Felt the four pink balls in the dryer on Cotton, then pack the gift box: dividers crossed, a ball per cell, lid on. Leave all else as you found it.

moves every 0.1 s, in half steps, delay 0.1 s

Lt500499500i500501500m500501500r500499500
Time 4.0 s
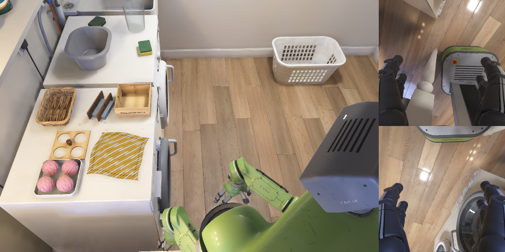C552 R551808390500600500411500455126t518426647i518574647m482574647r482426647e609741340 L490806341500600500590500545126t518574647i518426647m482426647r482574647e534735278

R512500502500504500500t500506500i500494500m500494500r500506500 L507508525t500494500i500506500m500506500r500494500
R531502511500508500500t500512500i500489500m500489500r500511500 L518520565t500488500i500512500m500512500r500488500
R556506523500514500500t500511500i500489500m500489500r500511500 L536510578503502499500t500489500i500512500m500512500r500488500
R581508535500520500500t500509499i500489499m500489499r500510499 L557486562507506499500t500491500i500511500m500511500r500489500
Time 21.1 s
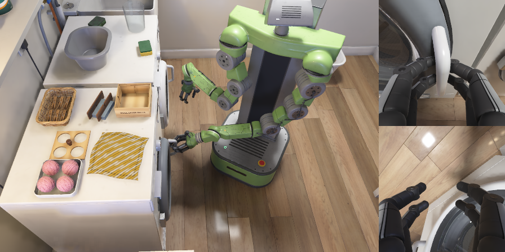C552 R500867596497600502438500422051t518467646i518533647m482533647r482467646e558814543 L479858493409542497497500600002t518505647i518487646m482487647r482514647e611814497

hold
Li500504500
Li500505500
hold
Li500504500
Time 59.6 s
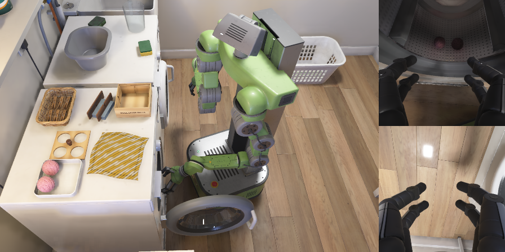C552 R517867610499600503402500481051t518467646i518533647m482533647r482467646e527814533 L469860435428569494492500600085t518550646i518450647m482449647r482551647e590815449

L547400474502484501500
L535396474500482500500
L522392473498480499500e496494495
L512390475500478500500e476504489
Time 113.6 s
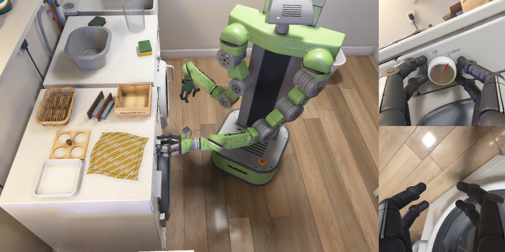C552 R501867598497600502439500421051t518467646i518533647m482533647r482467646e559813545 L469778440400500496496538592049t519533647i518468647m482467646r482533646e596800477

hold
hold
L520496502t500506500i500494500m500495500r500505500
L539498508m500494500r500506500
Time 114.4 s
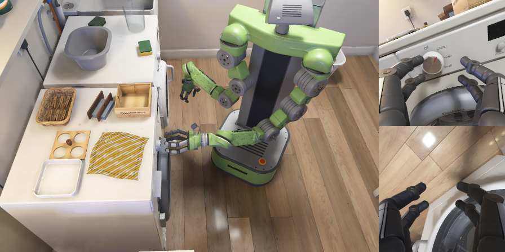C552 R501867598497600502439500421051t518467646i518533647m482533647r482467646e559813545 L479779447400506499501534594061t519539647i518461647m482461646r482539646e603805481

L498510600520514470500
L497514597520514470500
L497510597521514471500
L497512597521514471500
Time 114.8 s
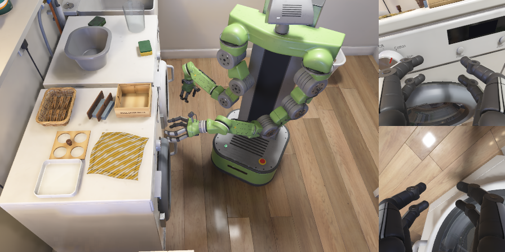C552 R501867598497600502439500421051t518467646i518533647m482533647r482467646e559813545 L479782468404526510515519597062t519539647i518461647m482461646r482539646e602803485

L494510591520512472500
L487510580517512475500
L478504550512508484500
L470500520
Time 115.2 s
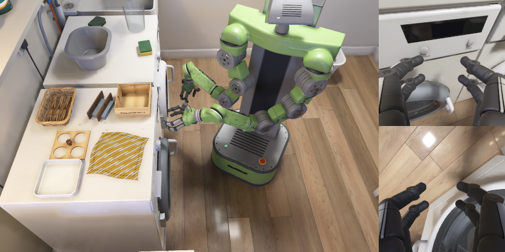C552 R501867598497600502439500421051t518467646i518533647m482533647r482467646e559813545 L476785486412541522525502597062t519539647i518461647m482461646r482539646e597799489

L470498504
L475498500
L487498499
hold
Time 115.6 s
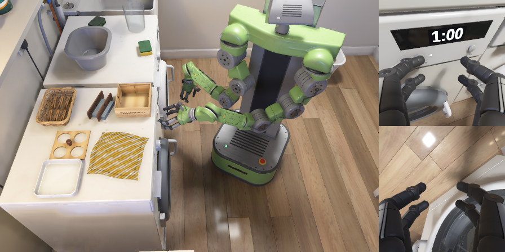C552 R501867597497600502439500421051t518467646i518533647m482533647r482467646e559813545 L471785486412542523525500597059t519539647i518464645m482461646r482539646e592795489

Li500496501
Li500495502
L495498504i500494502
L509498505
L525498509i500493502
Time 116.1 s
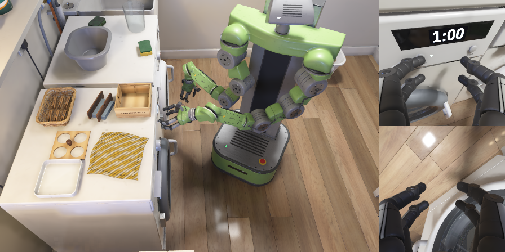C552 R501867598497600502439500421051t518467646i518533647m482533647r482467646e559813545 L471785486412542522525500597059t519539647i518464645m482461646r482539646e592795489

Re500498500 L534498533e518522513
L534498561i500499500
L522498586i500502500
L507498596i500503499
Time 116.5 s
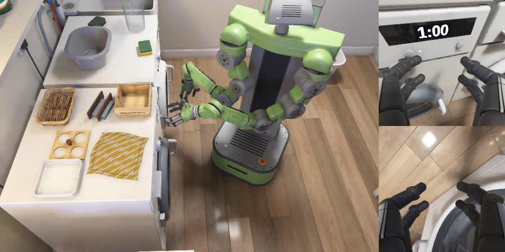C552 R501867598497600502439500421051t518467646i518533647m482533647r482467646e559812545 L476785493412542523526500597065t519539647i518458647m482461646r482539646e596799492

L492498590
L484498572
L478498543
L474498517
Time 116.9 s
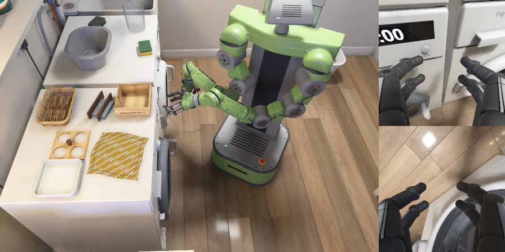C552 R501867598497600502439500421051t518467646i518533647m482533647r482467646e559812545 L475785511412542523526500597062t519539647i518461646m482461646r482539646e596800500

L474498501
L478498499
L487498499
hold
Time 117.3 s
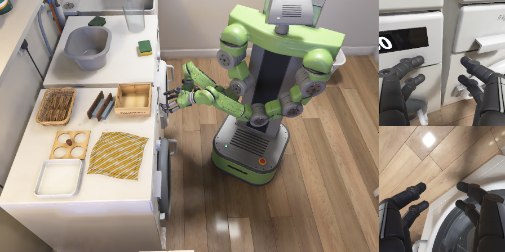C552 R501867598497600502439500421051t518467646i518533647m482533647r482467646e559812545 L471785513412542523525500597060t519539647i518463645m482461646r482539646e592797500

Li500496502
Li500495503
hold
L502498504t500506500i500488503m500494500r500506500
